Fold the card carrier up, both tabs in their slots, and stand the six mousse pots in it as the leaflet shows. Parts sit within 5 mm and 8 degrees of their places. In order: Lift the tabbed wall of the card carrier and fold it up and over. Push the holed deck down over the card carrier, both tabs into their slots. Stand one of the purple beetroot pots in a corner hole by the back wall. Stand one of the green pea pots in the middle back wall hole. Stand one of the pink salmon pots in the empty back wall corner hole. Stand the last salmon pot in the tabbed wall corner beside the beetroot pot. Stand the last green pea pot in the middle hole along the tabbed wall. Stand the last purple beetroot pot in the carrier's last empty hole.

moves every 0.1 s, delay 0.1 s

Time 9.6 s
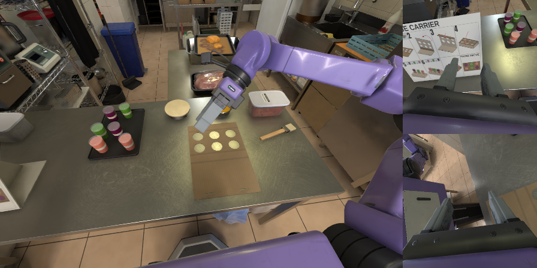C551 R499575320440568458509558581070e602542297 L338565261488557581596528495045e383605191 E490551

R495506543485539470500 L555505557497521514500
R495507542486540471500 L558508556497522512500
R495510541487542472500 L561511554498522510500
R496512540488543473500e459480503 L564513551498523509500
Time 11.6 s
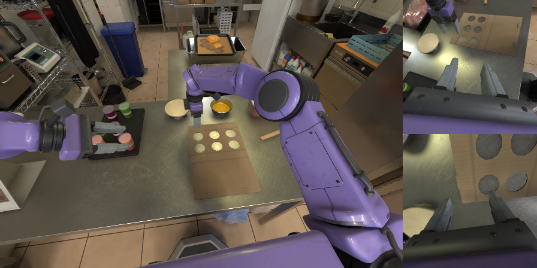C551 R494630374499600499517499401070e541547310 L451587315566562541529529409045e367566225 E490551

R500504501501502500500 L571545488489512485500
R500501499 L568549486488511485500
L560549485489509486500
L551547486489507488500
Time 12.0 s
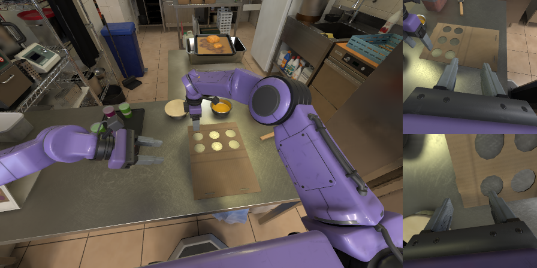C551 R494634375500600500512500401070e540549311 L474601312580555523519514403045e370557241 E490551

L538545490493505492500
L527545494495502495500
L521548498498501497500
L518550500
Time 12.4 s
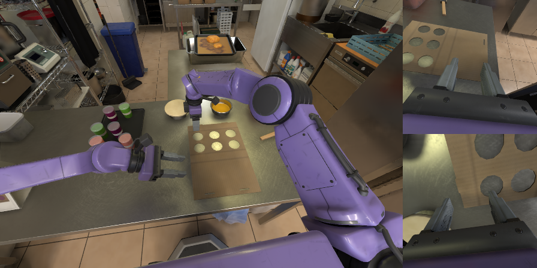C551 R494634375500600500512500401070e540549311 L488616308587549512513502401045e374562257 E490551

L516545500499500499500
L512536501499500499500
L507522501
L503511500
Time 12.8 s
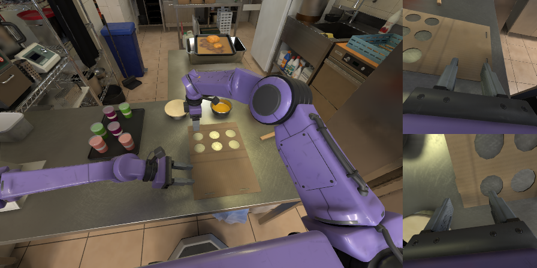C551 R494634375500600500512500401070e540549311 L494630308588547511512500401045e378571265 E490551

hold
hold
hold
hold
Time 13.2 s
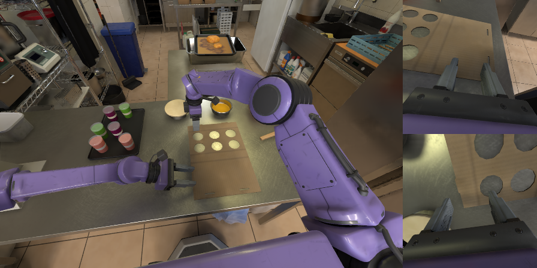C551 R494634375500600500512500401070e540549311 L494633308588547511512500401045e378573266 E490551

R502508500e497502500 L504508499
R504515499 L507516498500501501500
R505521498 L507521498
R505519498500499500500 L504521499
R504513499 L501518500
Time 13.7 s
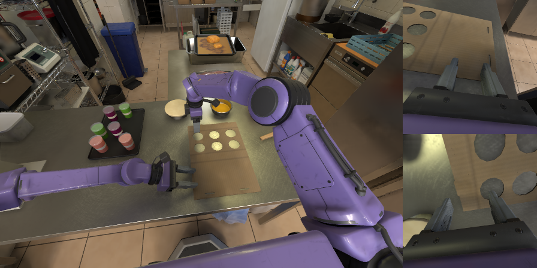C551 R495637375500600500512500401070e539550311 L496637307588547510511500401045e380575268 E490551

L500515500
hold
L499510499
hold
